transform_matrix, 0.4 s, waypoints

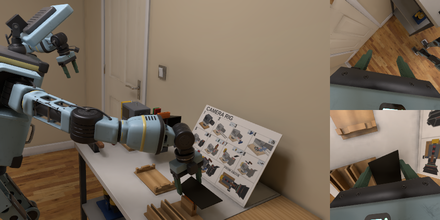R 521 -681 932, 25 0 -97, 97 -1 25, 77. L 386 332 1170, 33 -1 -94, -78 -57 -27, 70. Base. Camera -50 -1344 1474, 53 79 -29, 84 -54 6
right matrix: 0.006 0.969 0.248 0.521 1.000 -0.007 0.002 -0.681 0.004 0.248 -0.969 0.932; gripper: 0.077
left matrix: 0.533 -0.779 0.330 0.386 -0.823 -0.567 -0.008 0.332 0.193 -0.268 -0.944 1.170; gripper: 0.070
base: 0.000 0.000 0.000

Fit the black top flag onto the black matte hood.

right matrix: 0.097 0.965 0.242 0.534 0.995 -0.095 -0.022 -0.665 0.002 0.243 -0.970 0.992; gripper: 0.067
left matrix: 0.534 -0.779 0.329 0.387 -0.823 -0.567 -0.008 0.332 0.193 -0.267 -0.944 1.170
